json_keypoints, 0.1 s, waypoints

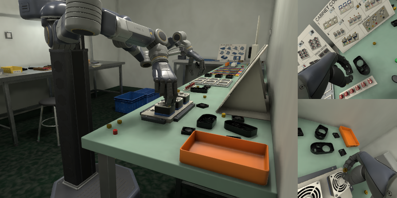R 508 -141 71, 0 0 -100, 66 -75 0, 14, tips 16 33 124, 24 62 126, 7 61 125, -10 42 56, -22 42 51. L 452 407 99, 0 0 -100, -100 0 0, 23, tips 15 -28 124, 24 -66 126, 6 -66 126, -10 -40 66, -21 -39 59. Base. Camera 775 -791 267, -45 85 -26, 88 47 0
{"right": {"points": [507.7, -141.0, 190.9, 496.7, -128.6, 70.8, 519.4, -154.1, 71.0], "thumb": [15.9, 32.6, 124.1], "index": [24.1, 62.4, 125.5], "middle": [6.5, 61.0, 124.7], "ring": [-10.2, 41.6, 56.1], "little": [-21.8, 41.7, 50.7]}, "left": {"points": [451.2, 406.4, 219.0, 430.1, 406.9, 98.9, 473.3, 406.7, 99.1], "thumb": [15.4, -27.9, 124.3], "index": [23.6, -66.1, 125.8], "middle": [6.0, -66.1, 125.7], "ring": [-10.1, -39.9, 66.2], "little": [-21.1, -39.4, 59.5]}, "base": [0.0, 0.0, 0.000]}

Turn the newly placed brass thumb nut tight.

{"right": {"points": [508.0, -140.6, 190.8, 494.1, -131.3, 70.7, 522.4, -150.7, 70.8], "thumb": [15.6, 33.1, 123.9], "index": [24.0, 62.1, 125.4], "middle": [6.5, 61.1, 124.7], "ring": [-10.5, 42.0, 56.2], "little": [-20.8, 40.3, 51.8]}, "left": {"points": [451.0, 406.8, 218.8, 430.5, 407.0, 98.6, 473.1, 407.3, 98.9], "thumb": [17.1, -29.1, 124.3], "middle": [5.9, -66.1, 125.7], "ring": [-10.1, -39.8, 66.2], "little": [-20.8, -39.4, 59.5]}, "base": [0.2, -0.3, 0.000]}
